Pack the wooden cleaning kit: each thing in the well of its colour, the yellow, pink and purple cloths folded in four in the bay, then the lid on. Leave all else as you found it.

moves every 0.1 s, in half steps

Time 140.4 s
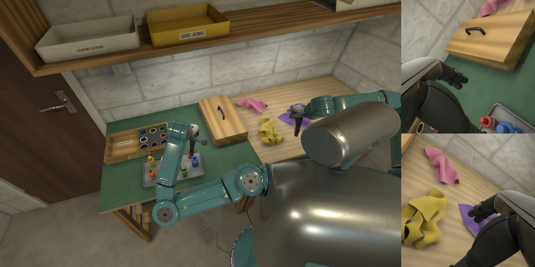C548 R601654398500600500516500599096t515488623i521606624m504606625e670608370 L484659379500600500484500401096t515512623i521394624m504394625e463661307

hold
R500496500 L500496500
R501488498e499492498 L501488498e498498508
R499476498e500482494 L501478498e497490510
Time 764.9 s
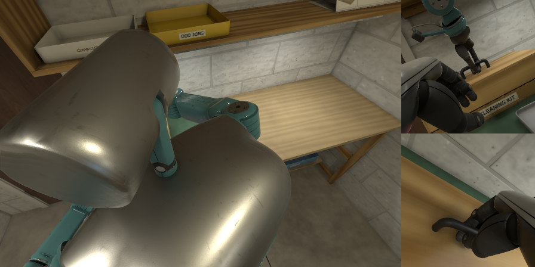C548 R401671411500600496511503599000t515553619i522549623m504550623e470606385 L401675360525577559519556419020t515470624i521436625m504435625e385634243

hold
R500500500
hold
R500500500
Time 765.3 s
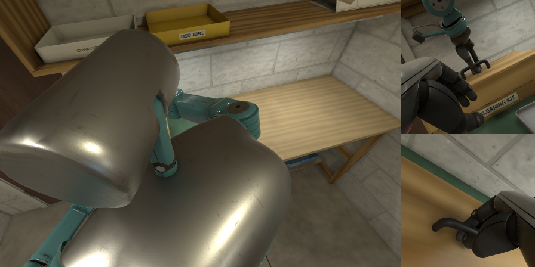C548 R401672411500600496511504599000t515553619i522549623m504550623e470606385 L401675360525577559519556419020t515470624i521436625m504435625e385634243

hold
R500500500
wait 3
Ri497485493
hold
Rm500492496
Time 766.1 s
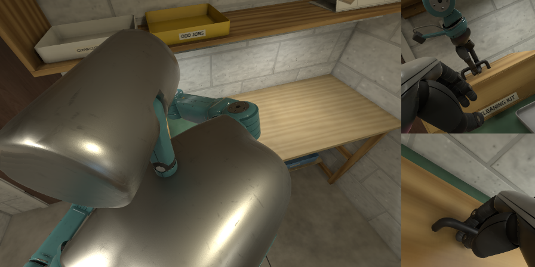C548 R401672411500600496511504599000t515553619i522549623m504550623e470606385 L401675360525577559519556419020t515470624i521436625m504435625e385634243

hold
hold
R500500500m502493496
R500506500t515523485
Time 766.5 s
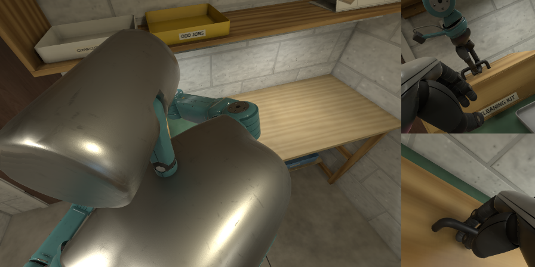C548 R401672412500600496510504599000t515553619i522549623m504550623e470606385 L401675360525577559519556419020t515470624i521436625m504435625e385634243

R500512500
R500518500
R500520500
R500522500
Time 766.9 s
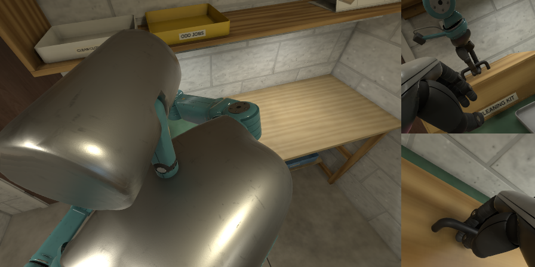C548 R401672412500600497511503599000t515553619i522548622m505549623e470606384 L401675360525577559519556419020t515470624i521436625m504435625e385634243

R501524498
R501526498t504518490i497487494m500494497
hold
hold
hold
hold
R501526498
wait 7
R501524498
R501522498
R501520498
R501518498
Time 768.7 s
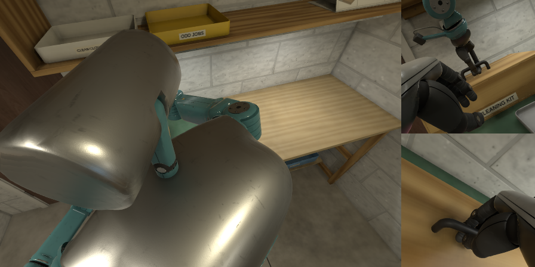C548 R401672412500600497511503599000t514552619i522548622m504549622e470606384 L401675360525577559519556419020t515470624i521436625m504435625e385634243

hold
R501516498
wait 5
R501512498
R501510498
R501508498
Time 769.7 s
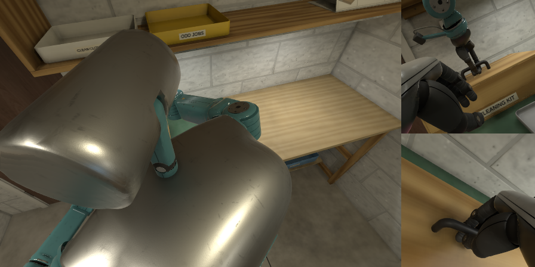C548 R401672412500600497511503599000t514552619i522548622m504549623e470606385 L401675360525577559519556419020t515470624i521436625m504435625e385634243

R501506498
R501504498
R501502498
R501500498i497487493
R501498498
R500496500
R500494500i497486493
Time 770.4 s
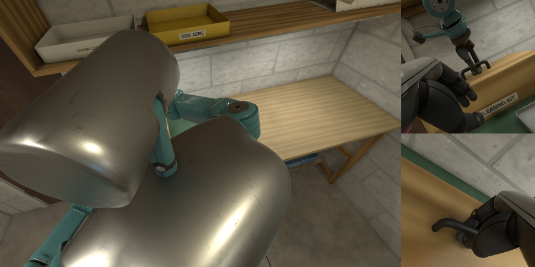C548 R401672412500600496511504599000t514553619i522549622m504550623e470606385 L400675360525577559519556419020t515470624i521436625m504435625e385634243

R500490500
hold
R500494500
hold
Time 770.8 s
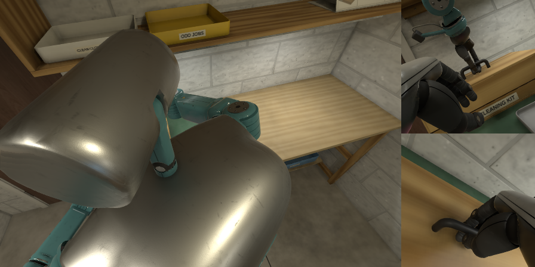C548 R401671411500600496511504599000t514553619i522549622m504550623e470606385 L401675360525577559519556419020t515470624i521436625m504435625e385634243

Rt504517490
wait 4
R500496500
R498494499
R498492499
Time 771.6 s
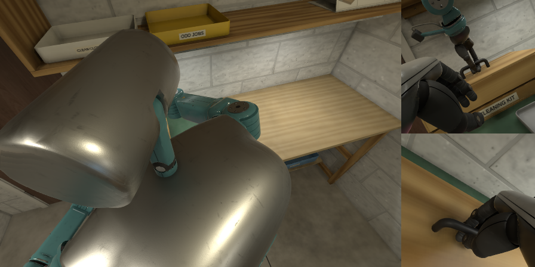C548 R401671412500600496511504599000t514553619i522549622m504550623e470606385 L401675360525577559519556419020t515470624i521436625m504435625e385634243

R500492500
R500492500
R500492500
R501492498
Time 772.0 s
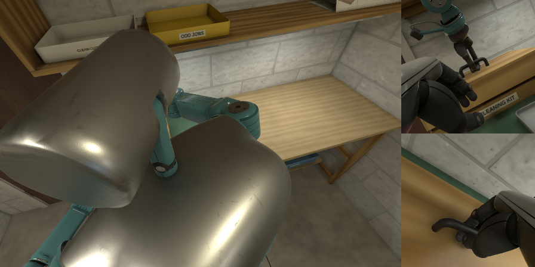C548 R401670411500600496511504599000t514553619i522549622m504550623e470605386 L401675360525577559519556419020t515470624i521436625m504435625e385634243

R501492498
R500492500
R500492500t504517491
R500492500
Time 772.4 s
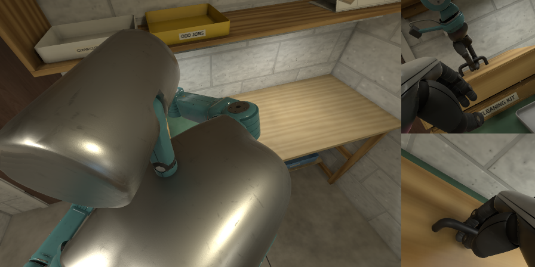C548 R401668411500600496511503599000t514553619i522549622m504550623e471605386 L401675360525577559519556419020t515470624i521436625m504435625e385634243

R501492498
hold
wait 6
R500496500
R500494500
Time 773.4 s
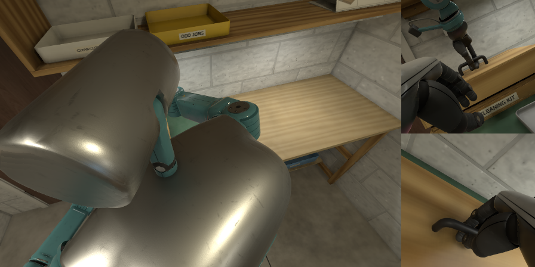C548 R401668411500600496511504599000t514553620i522549623m504550623e471604386 L401675360525577559519556419020t515470624i521436625m504435625e385634243

R500490500m501493496
R500486500
R500484500
R500480500i497485492m500493496
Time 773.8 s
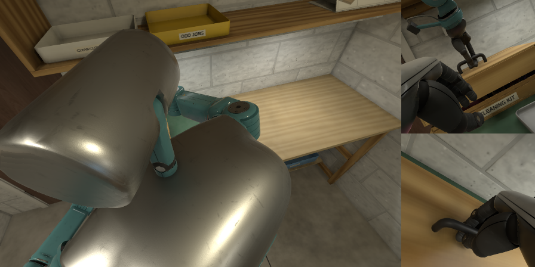C548 R401666411500600496511504599000t515553620i522549623m505550623e471603387 L401675360525577559519556419020t515470624i521436625m504435625e385634243

R500478500
R500476500
R500476500
R500476500
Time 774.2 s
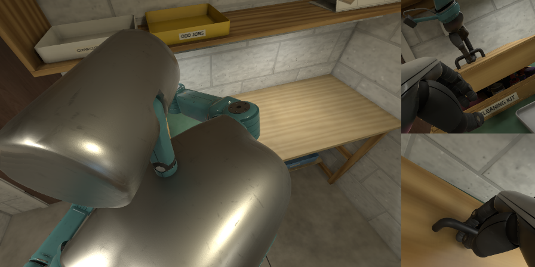C548 R401661411500600497511503599000t514553620i522549623m504550623e471601388 L401675360525577559519556419020t515470624i521436625m504435625e385634243

R501476498
R501474498
R500476500
R499480502
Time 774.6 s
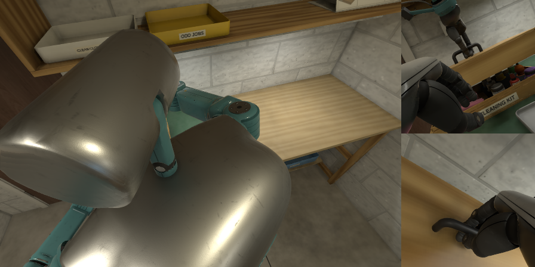C548 R401656411500600496511503599000t514553620i522549623m504550623e472599389 L401675360525577559519556419020t515470624i521436625m504435625e385634243

R500484500
R500488500
R500492500
R502494501
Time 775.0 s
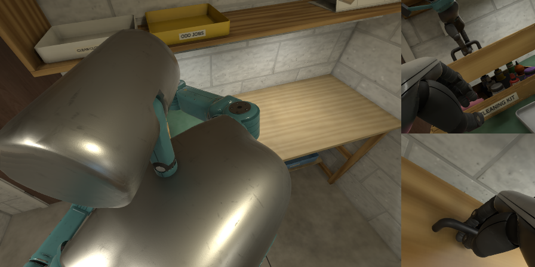C548 R401654411500600496511504599000t514553620i522549623m504550623e472598389 L401675360525577559519556419020t515470624i521436625m504435625e385634243

hold
R500496500
Rt505516491
hold
hold
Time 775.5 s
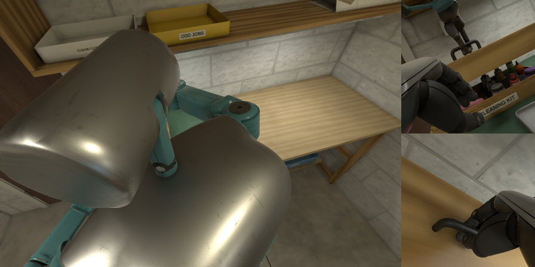C548 R401654411500600496511504599000t514553620i522549623m504550623e472598389 L401675360525577559519556419020t515470624i521436625m504435625e385634243

R500498500
R500500500
R500504500
R501508498
R501510498e500500500
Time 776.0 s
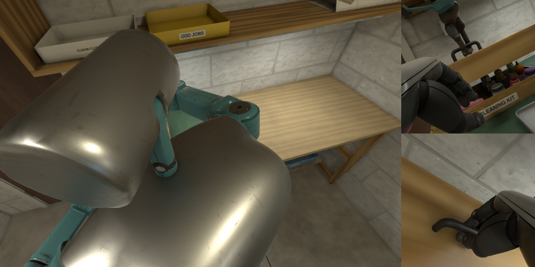C548 R401655411500600496511504599000t514553620i522549623m504550623e472599389 L401675360525577559519556419020t515470624i521436625m504435625e385634243

R500512500
R500514500
R500518500
R502518501
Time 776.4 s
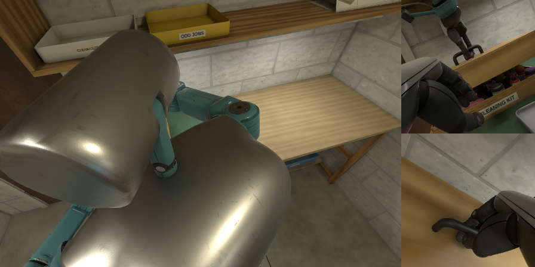C548 R401659411500600496511504599000t514553620i522549623m504550623e471600388 L401675360525577559519556419020t515470624i521436625m504435625e385634243

R500518500
R500516500
R501516498
R501518498
